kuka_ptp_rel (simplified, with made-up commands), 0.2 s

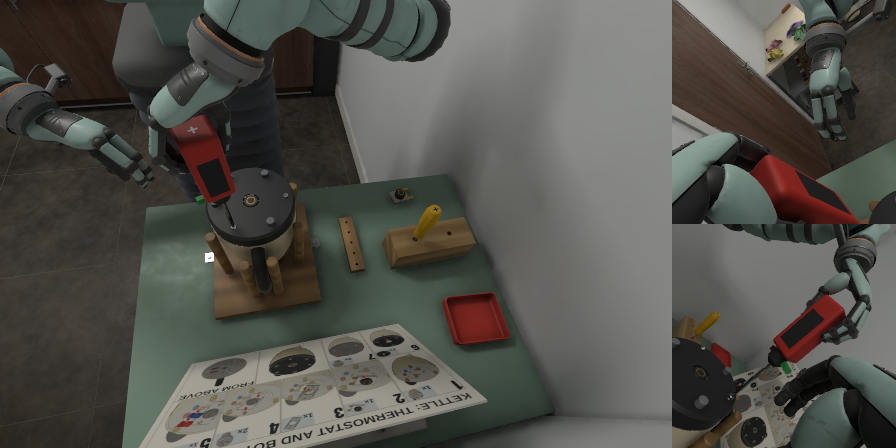R joints 28 47 -34 127 66 -55 22, 407 -69 307, 24 35 -91, 51 75 43, 40, tips 12 13 104, 18 66 106, 4 66 105. L joints 62 38 -36 101 108 -98 24, 461 49 397, 0 1 -100, -34 94 1, 36, tips 13 -14 104, 17 -62 105, 4 -63 105. Torso joints 382. Base. Camera 740 130 693, -47 17 -87, 19 98 8

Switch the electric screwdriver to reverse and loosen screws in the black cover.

R: PTP_REL {A1 -0.06, A2 0.01, A3 0.02, A4 0.14, A5 -0.09, A6 -0.05, A7 0.09}
L: PTP_REL {A1 1.04, A2 0.73, A3 0.14, A4 0.32, A5 1.36, A6 -0.52, A7 0.84}
L: GRIP(21.2)
